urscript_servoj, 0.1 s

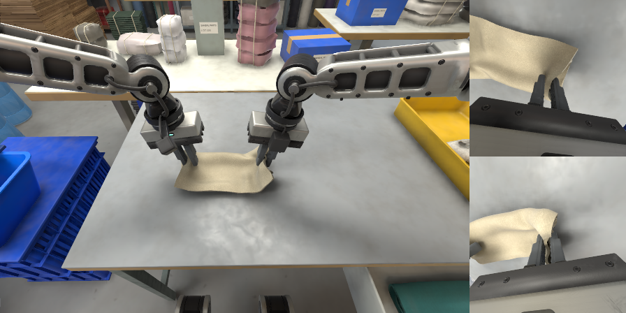R joints 96 31 -107 102 -83 67 -112, 429 -69 792, -1 16 -99, 1 -99 -16, 11. L joints 108 34 -122 105 -76 57 63, 428 107 793, 0 -17 -99, -1 99 -17, 12. Torso joints 290. Base. Head 0 49. Camera 118 0 1160, 66 0 -75, 0 -100 0
servoj([1.6823, 0.5381, -1.8613, 1.7736, -1.4541, 1.1730, -1.9557]) # right
rq_move(230) # right
servoj([1.8838, 0.5878, -2.1229, 1.8313, -1.3181, 0.9972, 1.1028]) # left
rq_move(226) # left
set_torso([0.290])
set_base([0.000, 0.000, 0.0000])
set_head([-0.0005, 0.8503])

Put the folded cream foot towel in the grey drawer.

servoj([1.6968, 0.5398, -1.8497, 1.7746, -1.4358, 1.1922, -1.9612]) # right
rq_move(241) # right
servoj([1.8979, 0.5932, -2.1075, 1.8279, -1.2904, 1.0238, 1.0900]) # left
rq_move(240) # left
set_head([-0.0004, 0.8484])
